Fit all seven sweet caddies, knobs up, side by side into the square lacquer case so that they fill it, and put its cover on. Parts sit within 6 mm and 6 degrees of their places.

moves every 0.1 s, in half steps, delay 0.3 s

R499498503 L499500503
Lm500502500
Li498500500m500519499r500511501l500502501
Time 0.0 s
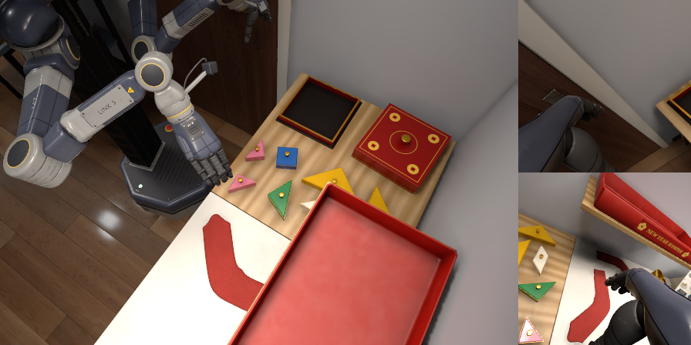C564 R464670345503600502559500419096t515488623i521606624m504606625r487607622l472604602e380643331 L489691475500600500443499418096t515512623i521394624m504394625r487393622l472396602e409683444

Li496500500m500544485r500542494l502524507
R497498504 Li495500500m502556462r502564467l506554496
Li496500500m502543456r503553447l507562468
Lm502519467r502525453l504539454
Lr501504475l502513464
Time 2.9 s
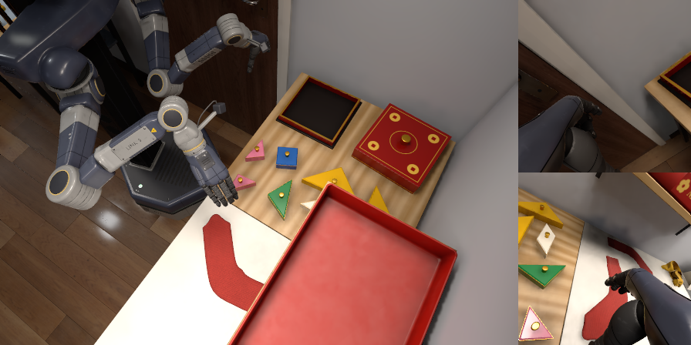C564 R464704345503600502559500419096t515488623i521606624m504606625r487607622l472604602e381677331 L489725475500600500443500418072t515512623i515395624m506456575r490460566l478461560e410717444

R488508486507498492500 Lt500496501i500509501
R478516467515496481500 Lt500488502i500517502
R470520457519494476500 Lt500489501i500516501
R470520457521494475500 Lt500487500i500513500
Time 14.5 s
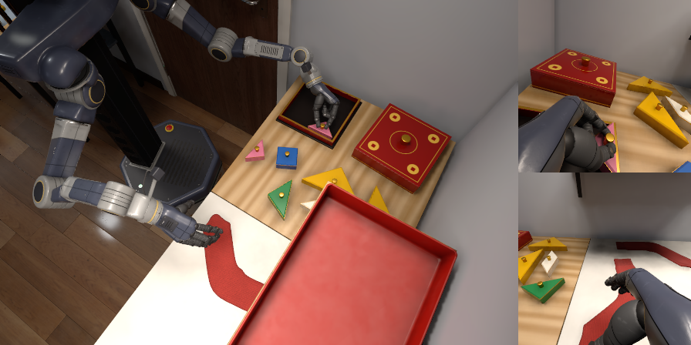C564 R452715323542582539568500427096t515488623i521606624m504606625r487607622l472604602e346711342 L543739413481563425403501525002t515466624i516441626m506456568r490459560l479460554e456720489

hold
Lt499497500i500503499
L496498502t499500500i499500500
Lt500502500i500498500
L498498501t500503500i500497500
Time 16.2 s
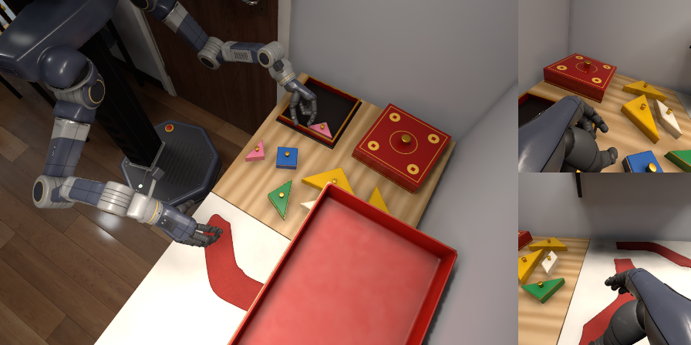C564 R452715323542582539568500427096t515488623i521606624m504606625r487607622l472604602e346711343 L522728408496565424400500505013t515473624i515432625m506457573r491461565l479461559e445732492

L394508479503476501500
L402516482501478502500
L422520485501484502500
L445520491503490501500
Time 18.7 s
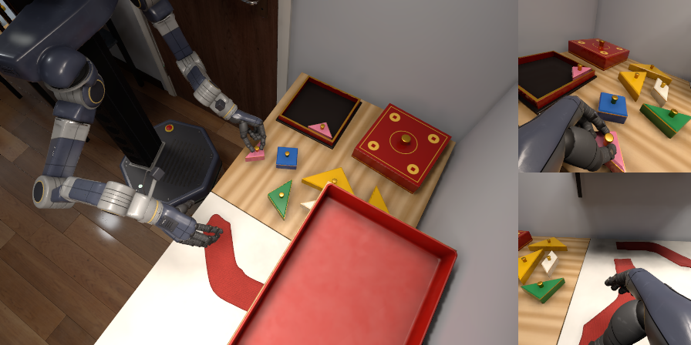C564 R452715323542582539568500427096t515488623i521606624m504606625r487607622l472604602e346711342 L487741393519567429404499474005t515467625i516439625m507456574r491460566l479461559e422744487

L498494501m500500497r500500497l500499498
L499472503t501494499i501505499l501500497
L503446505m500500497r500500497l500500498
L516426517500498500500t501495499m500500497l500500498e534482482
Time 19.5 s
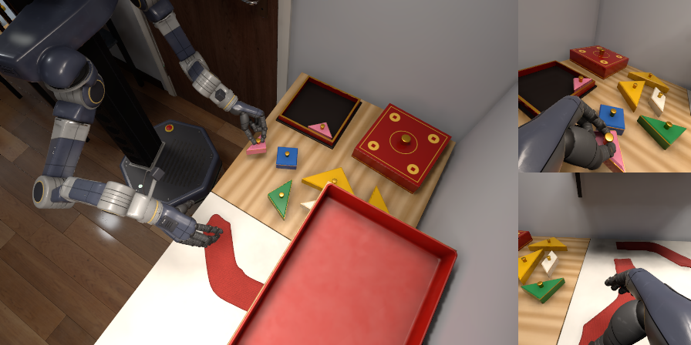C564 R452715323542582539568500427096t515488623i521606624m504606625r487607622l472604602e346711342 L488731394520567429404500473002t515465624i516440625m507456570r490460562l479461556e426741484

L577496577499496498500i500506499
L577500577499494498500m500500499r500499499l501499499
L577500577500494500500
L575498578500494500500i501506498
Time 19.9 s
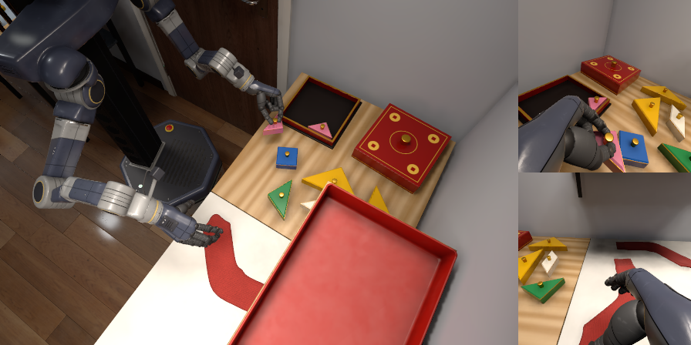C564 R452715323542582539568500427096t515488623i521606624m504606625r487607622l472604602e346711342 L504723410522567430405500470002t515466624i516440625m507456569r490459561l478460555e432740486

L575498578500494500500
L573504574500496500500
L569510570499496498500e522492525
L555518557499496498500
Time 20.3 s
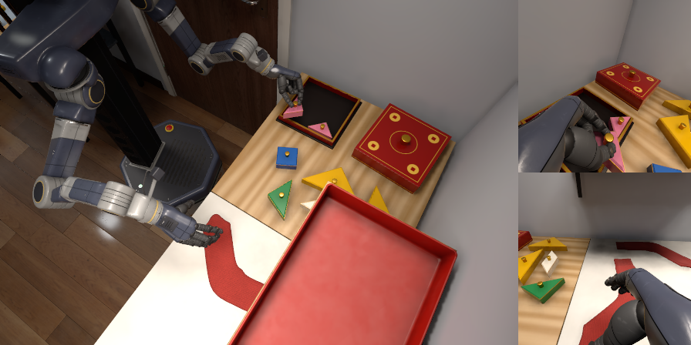C564 R452715323542582539568500427096t515488623i521606624m504606625r487607622l472604602e346711342 L521723427525568430406499466002t515466624i516441626m507456568r490458560l479459555e435739491

L537520539
L517512520500498500500
hold
hold
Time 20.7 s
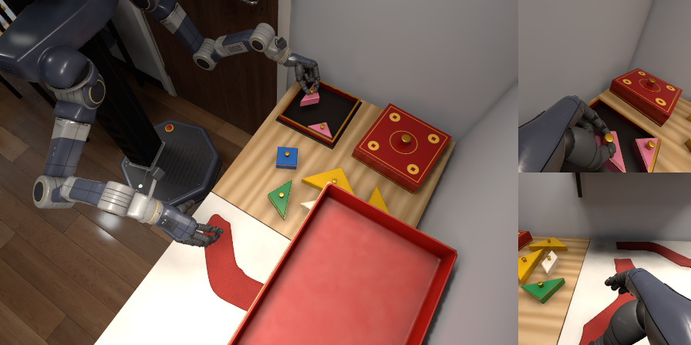C564 R452715323542582539568500427096t515488623i521606624m504606625r487607622l472604602e346711342 L534726439526567431407500464002t515466624i516441626m507456568r490458560l479459554e439738496

hold
L496512502
L496522502
L498524501
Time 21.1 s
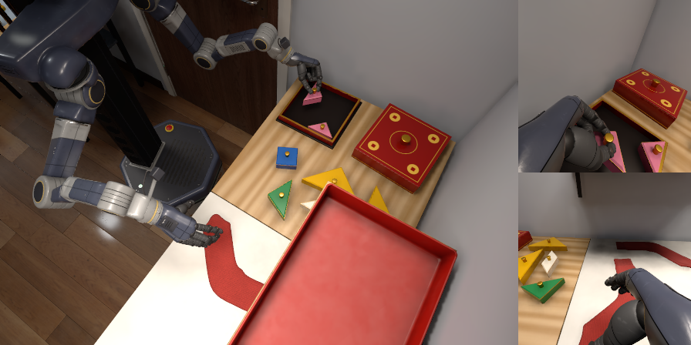C564 R452715323542582539568500427096t515488623i521606624m504606625r487607622l472604602e346711342 L536727442527567431407500463002t515466624i516441626m507456568r490458560l479459554e439738497

L498520501
L498518501
L499518503
L499520503
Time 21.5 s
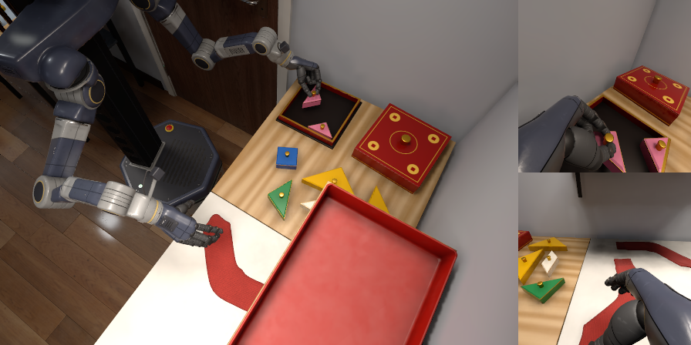C564 R452715323542582539568500427096t515488623i521606624m504606625r487607622l472604602e346711342 L536732442527567431407500463002t515466624i516441625m507456568r490458560l479459554e437739497

L499520503
L499520503
L499516503
L497510504
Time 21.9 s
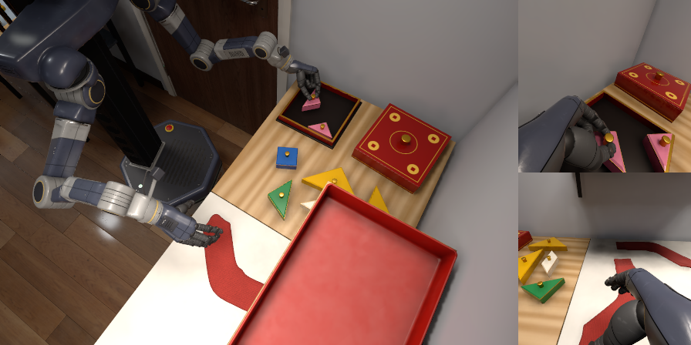C564 R452715323542582539568500427096t515488623i521606624m504606625r487607622l472604602e346711342 L536736441527567431407500463002t515466624i516441625m507456568r490458560l479459554e435740497

hold
hold
hold
Lt500497499i500503499
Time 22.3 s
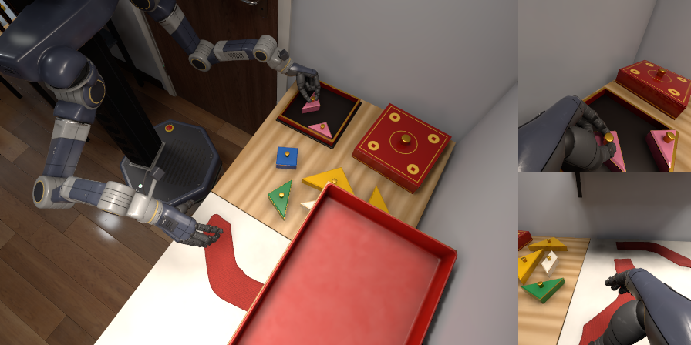C564 R452715323542582539568500427096t515488623i521606624m504606625r487607622l472604602e346711342 L536739442527567431407500463002t516466624i516441626m507456568r490458560l479459554e434741498

L498498501t499500500i500501500
Lt500502500i500499500
Lt500503500i500497500
L499496503t500504500i499496500
L499490503t500507500i499493500m500500502r500500501l500501501
L499470503500500500500t500505500r500500502l500500502
L499448503i500497500l500500502
L498422501m500500502r500500502l500500502
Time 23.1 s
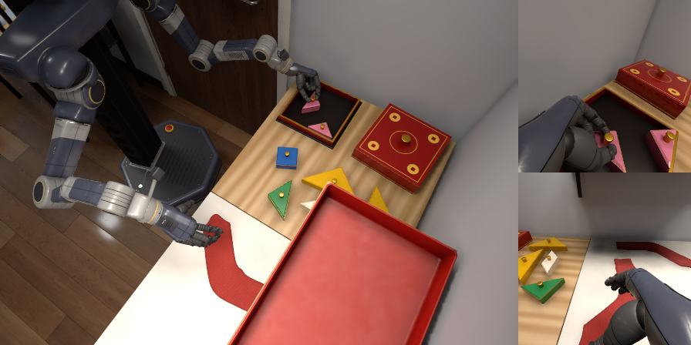C564 R452715323542582539568500427096t515488623i521606624m504606625r487607622l472604602e346711342 L536739442527567431407500463006t516468624i516438626m507456568r490458560l479459554e434741498

L498408501r500500502
L497420499503504501500m499500502r500500502l500500502
L494444497504504503500m499500502r500500502
L495472498503502501500m500500502l500500501
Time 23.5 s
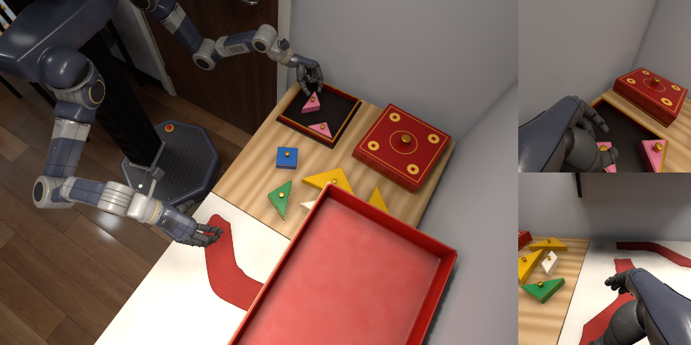C564 R452715323542582539568500427096t515488623i521606624m504606625r487607622l472604602e346711342 L536728442527567431407500463013t516473624i515433626m507456570r490458562l478460557e438738496

L498490501m500500502r500501501
L499498503500502500500m500500502r500501501
Ll501501501
L499500503
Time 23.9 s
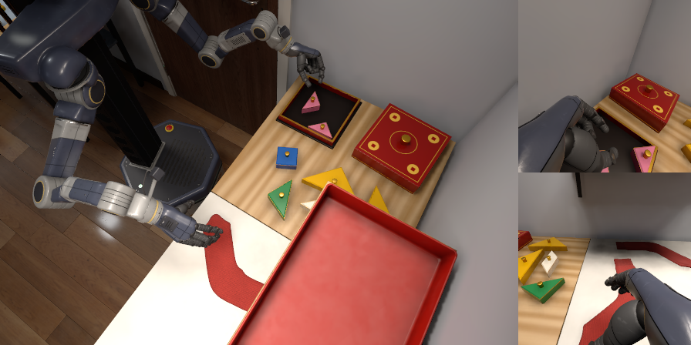C564 R452715323542582539568500427096t515488623i521606624m504606625r487607622l472604602e346711342 L535716441525569432406500465014t516473624i515433626m506456572r490459565l478460558e445733494

B501500499
B507496493
B518488482
B530479469
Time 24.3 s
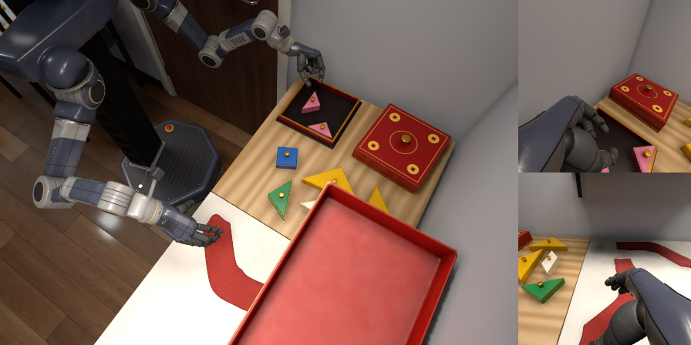C564 R452715323542582539568500427096t515488623i521606624m504606625r487607622l472604602e346711342 L535716441524569432406500466014t516473624i515433626m506456574r490460566l479461559e445733494

B540473459
B546469453
B547467452
B544469454
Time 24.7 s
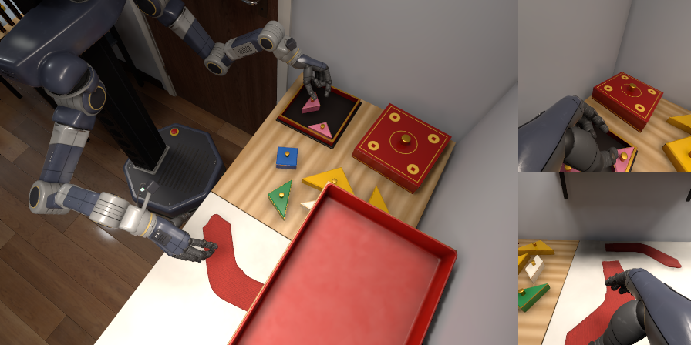C564 R450714310545582536563499422096t515488623i521606624m504606625r487607622l472604602e345711337 L540716421520569430404499472014t516473624i515433626m506456574r490460566l479461559e452733483

R494496505500500500500 B538474460
R495494507 B529480470
B517488482
hold
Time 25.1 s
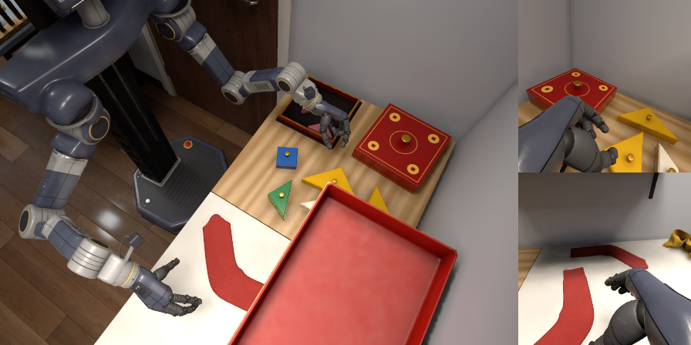C564 R442716278549582530551500414096t515488623i521606624m504606625r487607622l472604602e342711321 L548716375510569429401500486014t516473624i515433626m506456574r490460566l479461559e469733451

hold
hold
hold
hold
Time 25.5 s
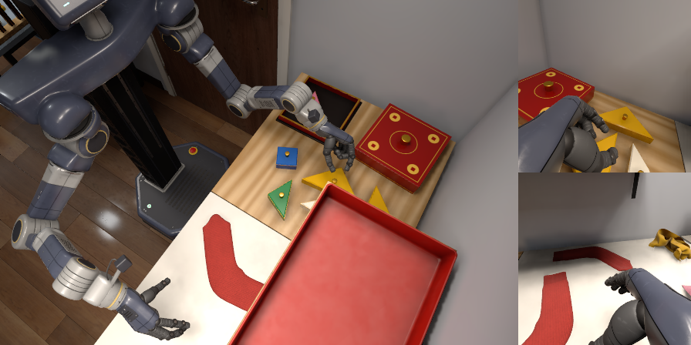C564 R438715269550582527547500412096t515488623i521606624m504606625r487607622l472604602e340711315 L548716362506569428400500491014t516473624i515433626m506456574r490460566l479461559e474733436

hold
hold
hold
hold
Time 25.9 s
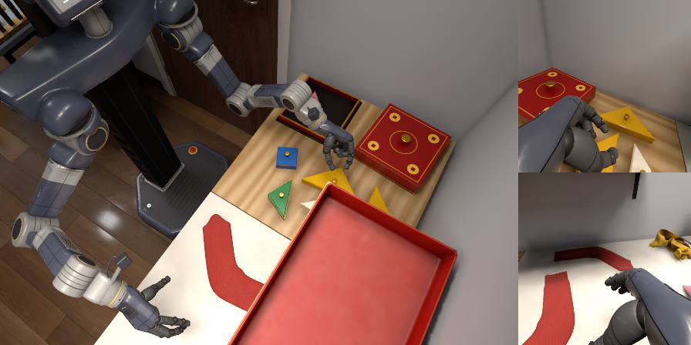C564 R438715269550582527547500412096t515488623i521606624m504606625r487607622l472604602e340711315 L548716362506569428400499491014t516473624i515433626m506456574r490460566l479461559e474733437

hold
L500518508
L498538515
L499554523501500499500
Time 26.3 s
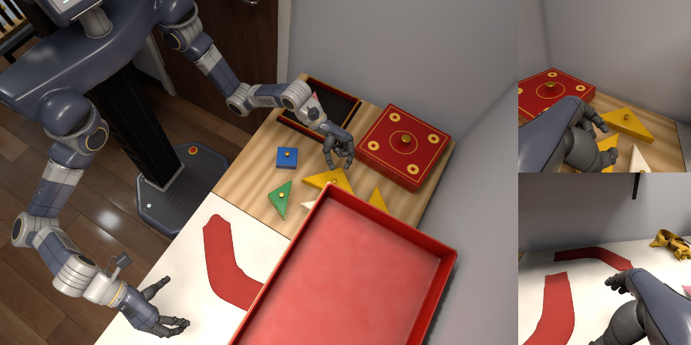C564 R438715270550582527547500412096t515488623i521606624m504606625r487607622l472604602e340711315 L548716362507569428400500491014t516473624i515433626m506456574r490460566l479461559e474733437

L499562528
L499552528
L499534525
L499516517
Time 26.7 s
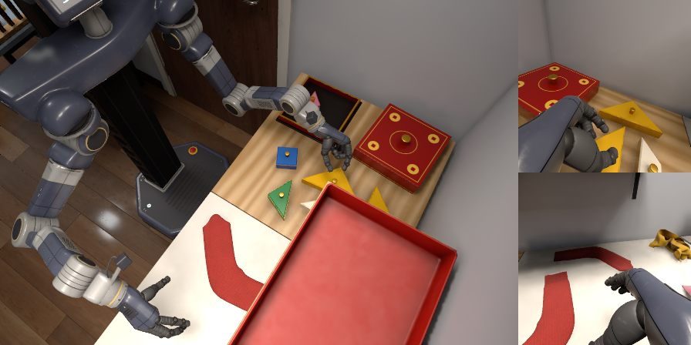C564 R438715270550582527547500412096t515488623i521606624m504606625r487607622l472604602e340711315 L548723365507570429400500491014t516473624i515433626m506456574r490460566l479461559e470737440

hold
L499498501
hold
L499502499
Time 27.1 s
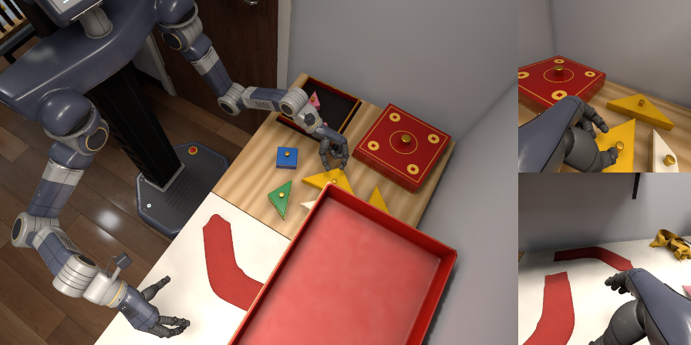C564 R438715270550582527547500412096t515488623i521606624m504606625r487607622l472604602e340711315 L548732370507570429400500491014t516473624i515433626m506456574r490460566l479461559e465741444

L500514489501502501500
L499528479
L500530476
L499528479
L499522484
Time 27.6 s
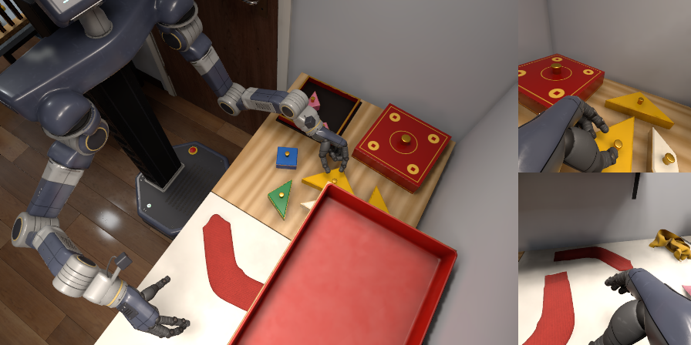C564 R438715270550582527547500412096t515488623i521606624m504606625r487607622l472604602e340711315 L548734368506570429400500491014t516473624i515433626m506456574r490460566l479461559e466740443

L500516489
hold
L500500500
hold
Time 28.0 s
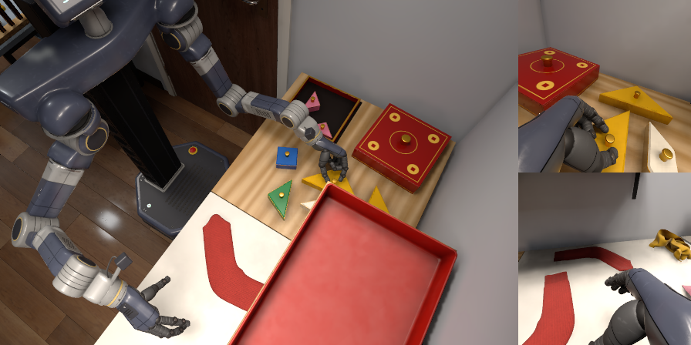C564 R438715270550582527547500412096t515488623i521606624m504606625r487607622l472604602e340711315 L548740363506570429400500492014t516473624i515433626m506456574r490460566l479461559e465741442

Lt499496500i500506500
hold
Lt499496500i500507499
Lt500496500i501507499
Lt500496500i500502499
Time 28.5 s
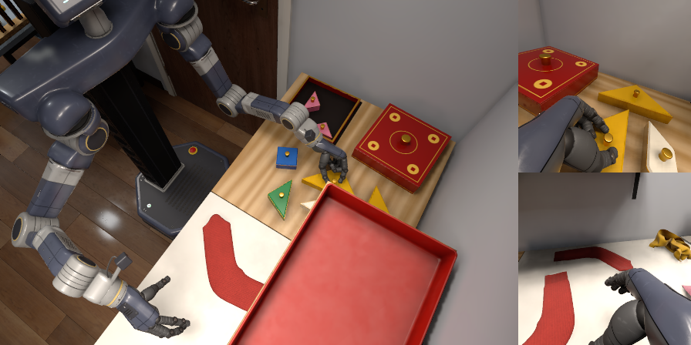C564 R438715270550582527547500412096t515488623i521606624m504606625r487607622l472604602e340711315 L548740362506570429400500491013t515473624i515434626m506456574r490460566l479461559e465741442

Lt500496500
Lt500498499i500503499
Lt501495498i501508498m500500497r500500497l500500498
L500484503
L500460503t501494499m500500497r500500497l501500497
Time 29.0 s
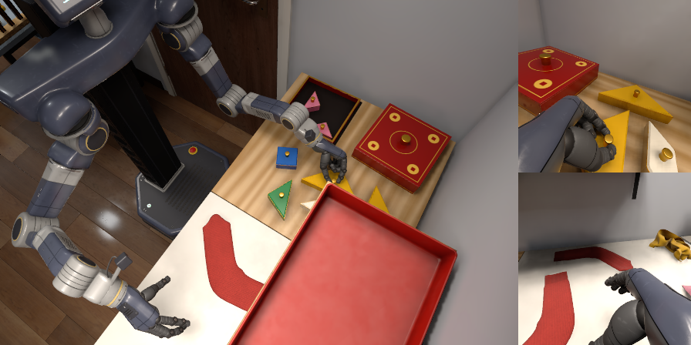C564 R438715270550582527547500412096t515488623i521606624m504606625r487607622l472604602e340711315 L548741362506570429400500491005t515468625i516440625m506456574r490460566l479461559e465741442

L501434513500494500500m500500497r500500497
L502420531500482500500m500500497l501499498
L501430545500472500500m500500497r500500497l500500498
L501454554500466500500
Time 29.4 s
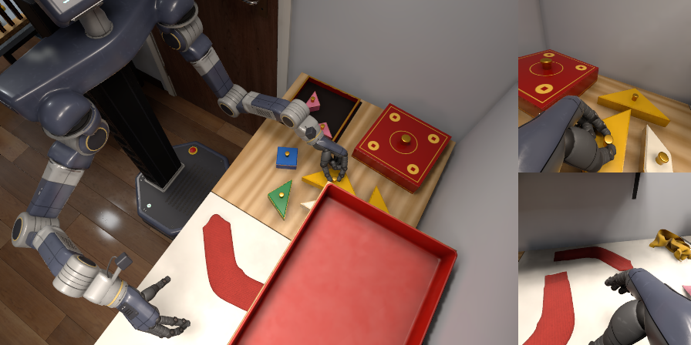C564 R438715270550582527547500412096t515488623i521606624m504606625r487607622l472604602e340711315 L548735362506570429400499491004t514468624i516442625m506456571r490460563l479461557e466740441

L505476558500464500500m500500497r500499497l500500498
L506492560500462500500
L505498558500462500500
L502500558500462500500t502493498m500500498r500499499l500499499
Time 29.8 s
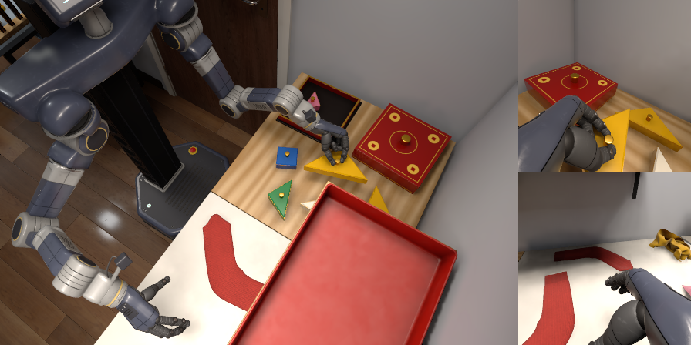C564 R438715270550582527547500412096t515488623i521606624m504606625r487607622l472604602e340711315 L549723372521570432405500470004t514468624i516442625m506456568r490460560l479461555e468738439

L503498557500462500500
L505500558500462500500
L505500558500462500500
L503498557500462500500e504498502
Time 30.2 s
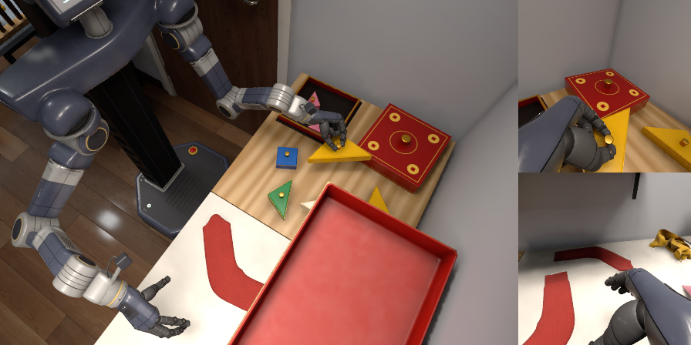C564 R438715270550582527547500412096t515488623i521606624m504606625r487607622l472604602e340711315 L551723385540570441417499444004t515468624i516442625m506456565r490458558l478460553e465740439

L505498555500462500500
L506498557500462500500
L506498557500462500500
L506498557501462501500
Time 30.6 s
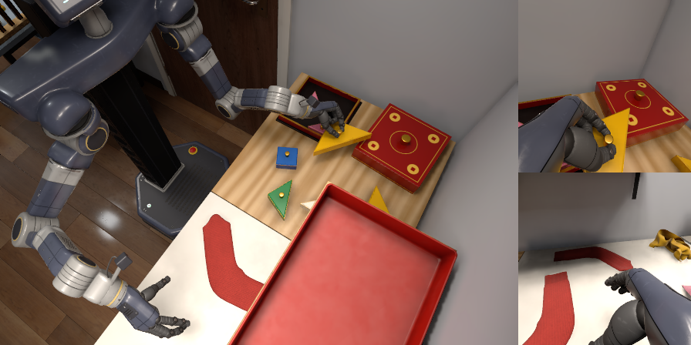C564 R438715270550582527547500412096t515488623i521606624m504606625r487607622l472604602e340711315 L552723396553570453434499425004t515468624i516442625m506456565r490458558l478459553e464740439

L505500555501462501500
L506498554500462500500
L508502556500462500500
L506504557500462500500
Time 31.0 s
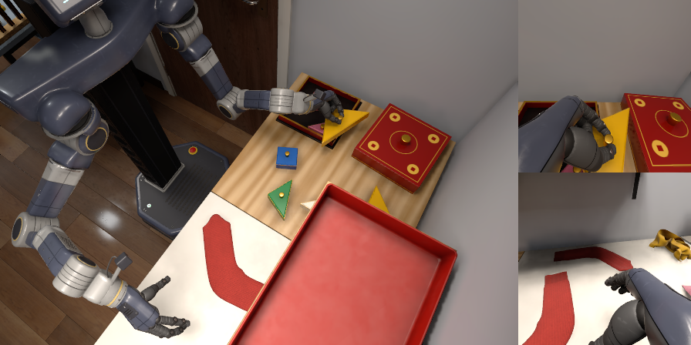C564 R438715270550582527547500412096t515488623i521606624m504606625r487607622l472604602e340711315 L554722410565571473462499408004t515468624i516442625m506456565r490458558l478459553e465739438

L506512551501468499500
L504522540501474499500
L503520527500482500500
L501510513
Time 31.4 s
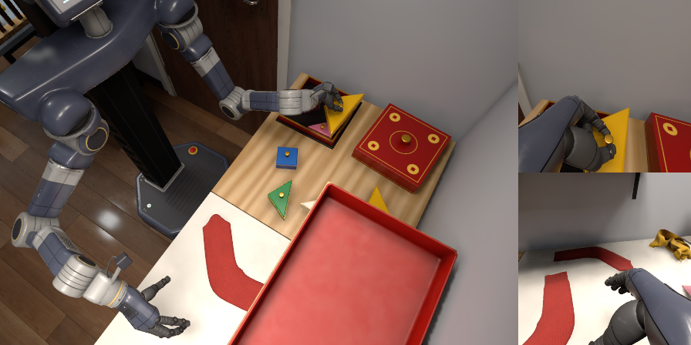C564 R438715270550582527547500412096t515488623i521606624m504606625r487607622l472604602e340711315 L555723421570571490486499401004t515468624i516442625m506456565r490458558l478459553e468737436

hold
hold
hold
L501506504496500504500
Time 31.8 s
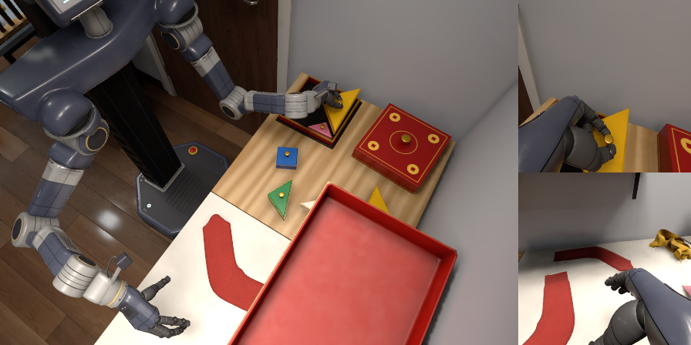C564 R438715270550582527547500412096t515488623i521606624m504606625r487607622l472604602e340711315 L556727428571570500500500400004t515468624i516442625m506456565r490458558l478459553e468737437

L503516506490502507500
L501520504
L500518503
L499518501
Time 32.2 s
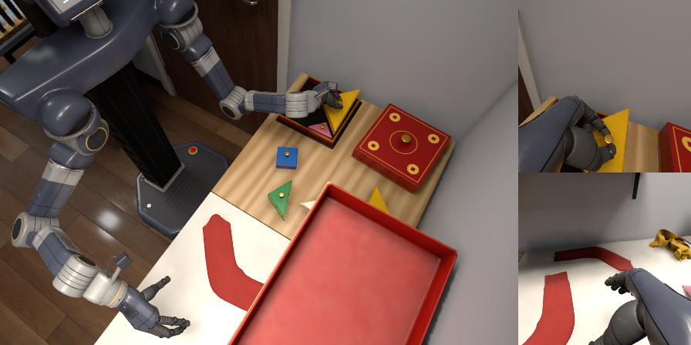C564 R438715270550582527547500412096t515488623i521606624m504606625r487607622l472604602e340711315 L556728428570572498499498400004t515468624i516442625m506456565r490458558l478459553e468737437

L499518501
L499520501
L497522500
L499520499
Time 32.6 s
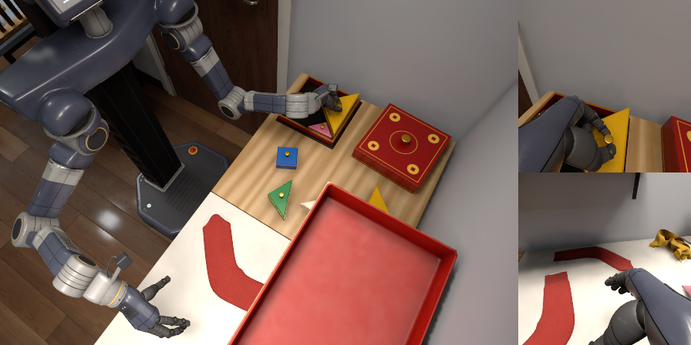C564 R438715270550582527547500412096t515488623i521606624m504606625r487607622l472604602e340711315 L557733428569572496499496400004t515468624i516442625m506456565r490458558l478459553e467738438

L499516499
L499508501
L499502501
hold
